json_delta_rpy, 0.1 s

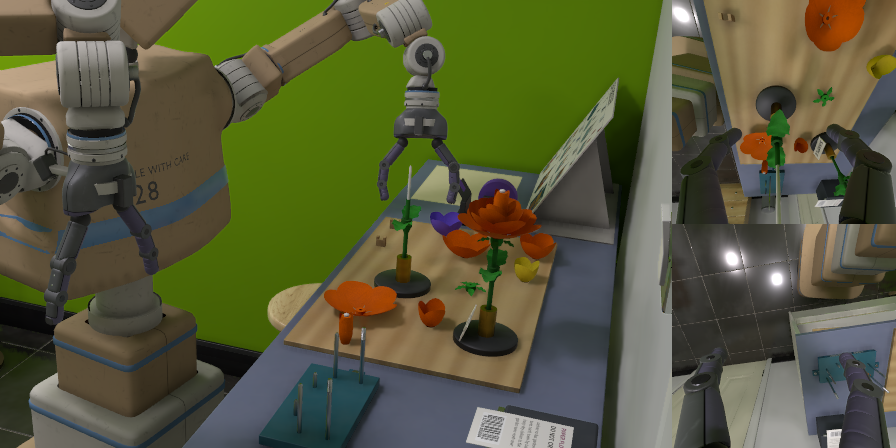R 331 -363 236, 0 0 -100, 0 100 0, 126, tips 0 -74 146, 0 74 147. L 403 313 166, 14 -23 -96, 95 31 6, 100, tips 0 58 146, 0 -58 147. Base. Camera 963 -981 651, -45 81 -36, 87 50 4

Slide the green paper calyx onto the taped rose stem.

{"left": {"position": {"x": 2.7, "y": 8.5, "z": -6.9}, "rotation": {"roll": 1.8, "pitch": -0.6, "yaw": -3.5}, "grip": 0.68, "thumb": {"thumb_x": 0.0, "thumb_y": -1.8, "thumb_z": 0.1}, "index": {"index_x": 0.0, "index_y": 2.7, "index_z": 0.1}}}
